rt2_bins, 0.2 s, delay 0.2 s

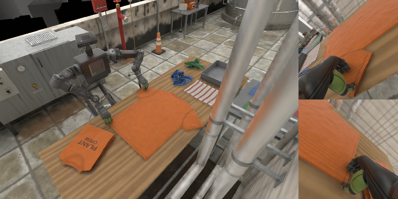R 557 -230 31, 1 -1 -100, 100 0 1, 40, tips 15 19 124, 21 75 125, 4 74 125, -12 75 122, -28 77 110. L 453 260 28, 0 -1 -100, -100 0 0, 40, tips 15 -19 124, 21 -75 125, 4 -74 125, -12 -75 122, -28 -77 109. Base. Camera 1474 -590 1113, -54 49 -68, 70 71 -4

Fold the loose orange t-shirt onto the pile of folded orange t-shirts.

0 128 128 127 128 128 128 148 128 128 128 128 128 128 128 128 128 128 128 128 128 128 128 128 128 127 128 128 128 148 128 128 128 128 128 128 128 128 128 128 128 128 128 128 128 128 128 128
